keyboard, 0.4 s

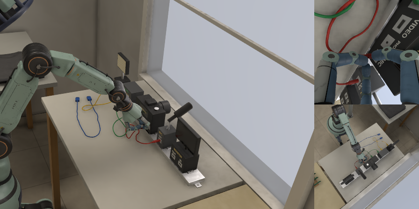R 28 1015 1433, 48 84 24, 76 -54 37, 13, tips 0 -6 128, 17 9 133, -16 9 133. Base. Camera 1071, 5 53 85, 100 -10 0

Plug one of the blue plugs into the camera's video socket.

> a20 r30 s36 k3 q1 j6 z9 thumb 0 -4 1 index -4 -4 -1 middle 3 -3 -1
